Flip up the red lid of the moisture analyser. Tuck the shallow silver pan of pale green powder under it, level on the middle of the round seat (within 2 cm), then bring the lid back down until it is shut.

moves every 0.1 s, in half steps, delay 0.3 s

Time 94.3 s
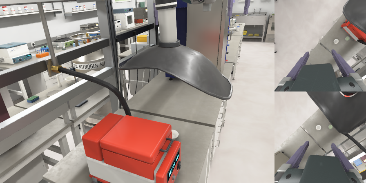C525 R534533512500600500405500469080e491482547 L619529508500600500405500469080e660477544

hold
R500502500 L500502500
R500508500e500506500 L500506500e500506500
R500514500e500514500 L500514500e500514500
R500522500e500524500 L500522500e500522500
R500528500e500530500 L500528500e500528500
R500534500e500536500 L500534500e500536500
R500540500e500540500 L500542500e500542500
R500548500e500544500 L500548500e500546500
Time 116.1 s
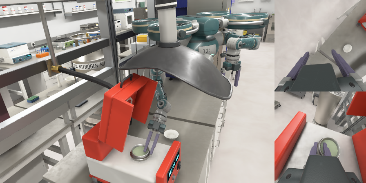C525 R502665435460565436409478535019e523601523 L619623508500600500405500469080e660571544

R530426530494498513505
R537414534488496521500
R545408535481492524507
R546404538475490523500
R543404539472490520503
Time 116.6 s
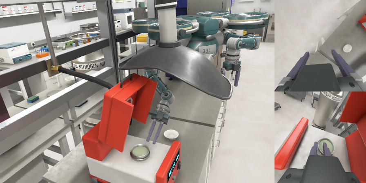C525 R508650441455559432411471534022e511594528 L619623508500600500405500469080e660570544

R540404542469490518500
R537400543467490517500
R533400543465490516500
R526398542466490515503
R522398542467490513500
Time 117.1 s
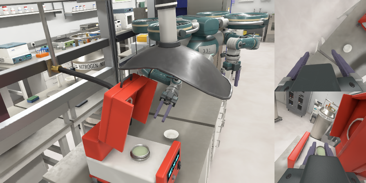C525 R519625452454532417413464534029e503590533 L619623508500600500405500469080e660570544

R511394541465492512500
R500392540465492512500
R482394536469494509500
R462402528472496506500
R440412517479498503500
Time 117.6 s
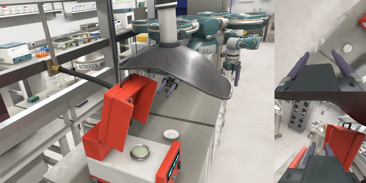C525 R523598463460501408414466537032e497584538 L619623508500600500405500469080e660570544

R421428506488502501500
R412446493496504498500e474442572
R410464478502506496500
R419476465504506495500
R438482449
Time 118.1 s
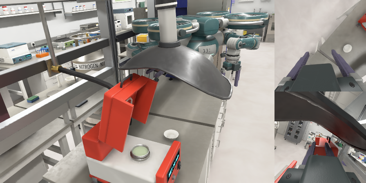C525 R508578467461487409414469541032e489569553 L619623508500600500405500469080e660571544

R456488440
R466492437
R475496443501500498468
R483498458
R491500473
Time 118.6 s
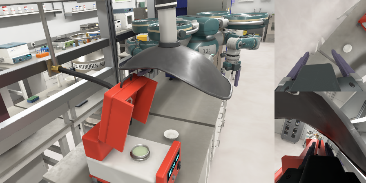C525 R492573454458489410415470543032e489568555 L619623508500600500405500469080e660571544

R497502487
hold
hold
hold
hold
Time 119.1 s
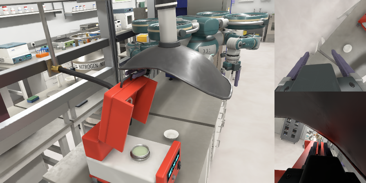C525 R489573448458490410415471543014e490570551 L619623508500600500405500469080e660571544

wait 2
R509506495504500506500
R523512489505500512500
R545526477510500520500
R559536471514500527500
R565546467515498529500
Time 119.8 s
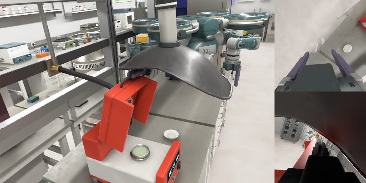C525 R491574447458490410416467543010e490571549 L619623508500600500405500469080e660571544

R565552467516498530500
R564558469516498530500
R561564470518498531500
R558568473518498531500
R553570475518500531500
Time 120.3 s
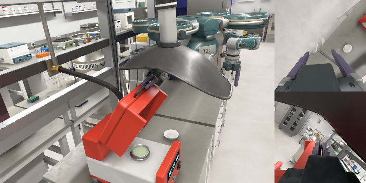C525 R507585439460491409429440537010e497582537 L619623508500600500405500469080e660571544

R549574477516500530500
R544578479516500530500e543530472
R540580482517500528500e541524476
R535584484519500529500
R529586487518500531500
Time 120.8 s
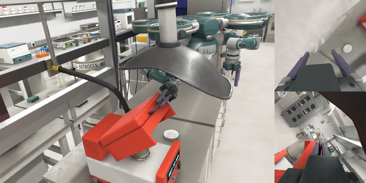C525 R521603432463493408450418527010e509592528 L619622508500600500405500469080e660571544

R525588490518500531500
R520590492518500531500
R514590494516500530500
R508584497515500528500
R504576500514500525500
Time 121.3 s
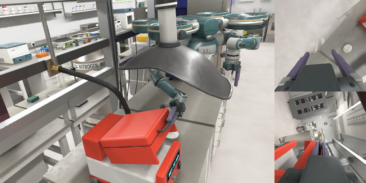C525 R528625428464496407476404513010e521601524 L619623508500600500405500469080e660571544

R502564501513500520500
R499550502511500514500
R499538502508500511500
R499530502505500507522
R499518502505500504500
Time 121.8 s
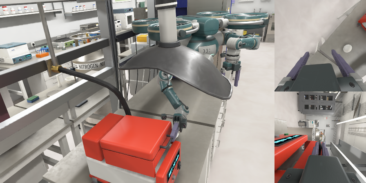C525 R529643428464499407498400502010e534609524 L619623508500600500405500469080e660571544

hold
hold
hold
hold
hold
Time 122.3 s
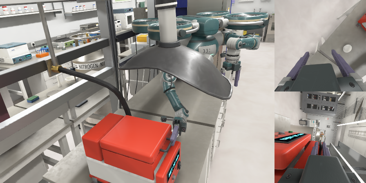C525 R529647428465500406502400499023e538610524 L619623508500600500405500469080e660571544

hold
hold
R504500511
R510498525498500499503
R518496545499500497500
R531494560499500497523
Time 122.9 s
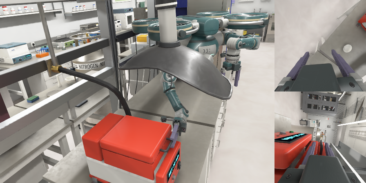C525 R529647428465500406501400499032e537610524 L619622508500600500405500469080e660571544

R549496564e473500509
R568498562498500499538
R572498553
R566500543500500500527
R547500527
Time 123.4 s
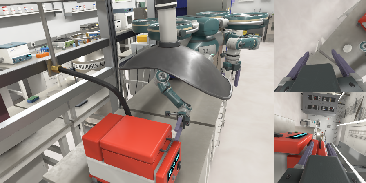C525 R539646442465500406500400500053e529610527 L619623508500600500405500469080e660571544

R533500519
R518500509
hold
hold
R500500500
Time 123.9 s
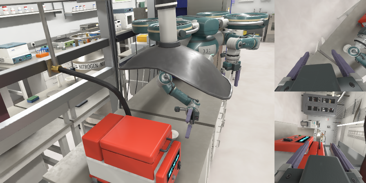C525 R551646450465501407500400499080e533613528 L619623508500600500405500469080e660571544

hold
hold
hold
hold
hold
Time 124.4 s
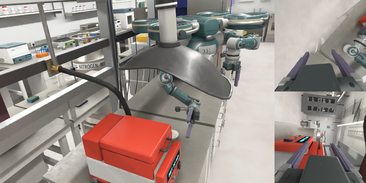C525 R551646450465500406500400500080e533613528 L619623508500600500405500469080e660571544

hold
hold
hold
hold
hold
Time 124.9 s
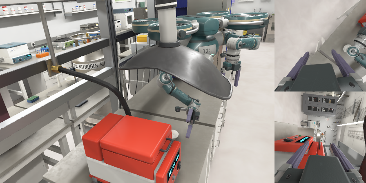C525 R551646450465500406500400500080e533613528 L619623508500600500405500469080e660571544

done
